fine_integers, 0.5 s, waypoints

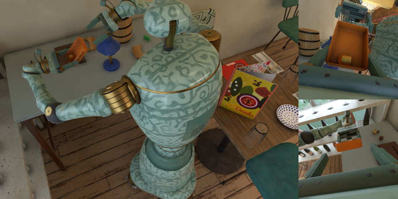R 485 116 1126, 22 85 -48, 97 -25 2, 110. L 515 228 1030, -24 -96 12, -97 24 -1, 90. Base. Camera -384 491 1850, 45 -38 -81, -63 -78 2
48497,11595,112606,-17949,-14077,-10725,10963,51522,22801,102995,9438,-12253,10762,8952,0,0,0

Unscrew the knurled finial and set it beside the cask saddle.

47845,9591,112969,-17937,-14085,-10714,10963,52971,25053,98050,11520,-13807,10125,8000,14,-11,2
